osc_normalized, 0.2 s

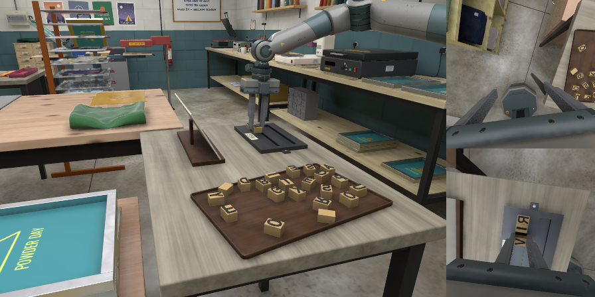R 256 -859 34, 6 -2 -100, -92 40 -6, 31. L 565 -98 219, 0 0 -100, 0 -100 0, 128. Base. Camera 1047 -87 361, -59 -72 -35, -77 64 -1

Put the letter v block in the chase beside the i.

[0.005, -0.017, -0.022, 0.015, 0.049, 0.001, 0.99, 0.000, 0.000, 0.000, 0.000, 0.000, 0.000, -1.00, 0.000, 0.000, 0.000]
